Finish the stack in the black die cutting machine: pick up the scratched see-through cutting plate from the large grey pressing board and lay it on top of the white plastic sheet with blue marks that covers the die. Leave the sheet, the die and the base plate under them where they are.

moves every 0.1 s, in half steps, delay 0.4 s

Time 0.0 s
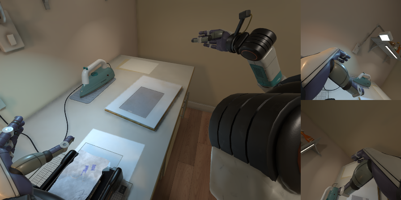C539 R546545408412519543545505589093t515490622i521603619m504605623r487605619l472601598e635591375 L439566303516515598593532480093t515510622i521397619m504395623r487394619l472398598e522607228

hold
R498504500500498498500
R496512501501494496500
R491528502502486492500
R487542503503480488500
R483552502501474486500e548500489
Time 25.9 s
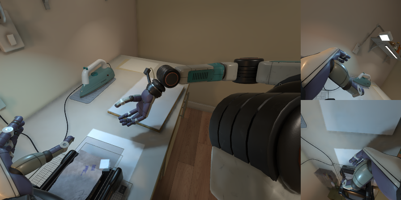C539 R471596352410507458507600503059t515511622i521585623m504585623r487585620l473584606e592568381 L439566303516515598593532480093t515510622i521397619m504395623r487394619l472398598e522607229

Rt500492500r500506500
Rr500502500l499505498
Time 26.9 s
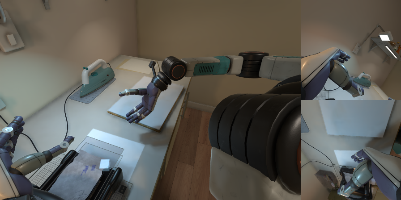C539 R475592354409510460509599504093t515490622i521603619m504605623r487605620l472602598e596564385 L439566303516515598593532480093t515510622i521397619m504395623r487394619l472398598e522607228

hold
hold
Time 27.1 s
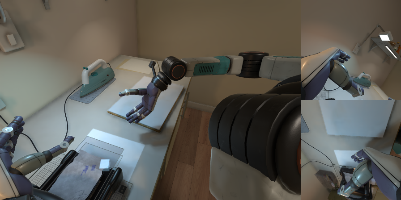C539 R475592354409510460509599504093t515490622i521603619m504605623r487605620l472602598e596564385 L439566303516515598593532480093t515510622i521397619m504395623r487394619l472398598e522607228

hold
hold
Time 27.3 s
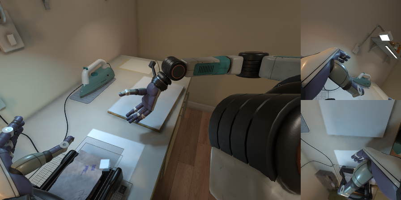C539 R475592354409510460509599504093t515490622i521603619m504605623r487606620l472602598e596564385 L439566303516515598593532480093t515510622i521397619m504395623r487394619l472398598e522607228

hold
hold
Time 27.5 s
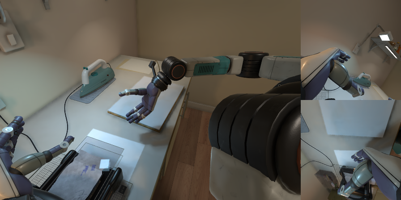C539 R475592354409510460509599504093t515490622i521603619m504605623r487606619l472602598e596564385 L439566303516515598593532480093t515510622i521397619m504395623r487394619l472398598e522607228

done
